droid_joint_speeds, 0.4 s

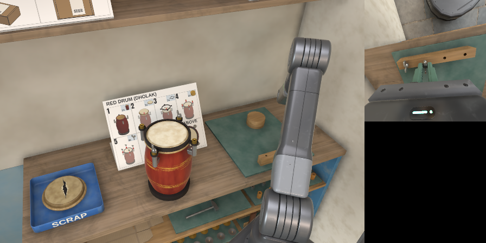R joints 57 53 79 -1 48 -30, 305 -496 93, -1 0 -100, 43 90 -1, 12. Torso joints 474. Base. Camera -112 510 967, 59 -52 -62, -66 -75 0

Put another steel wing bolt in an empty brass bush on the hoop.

[-0.16, -0.29, 0.12, 0.01, 0.17, 0.09, 1.00, 0.000, 0.000, 0.000, 0.000]
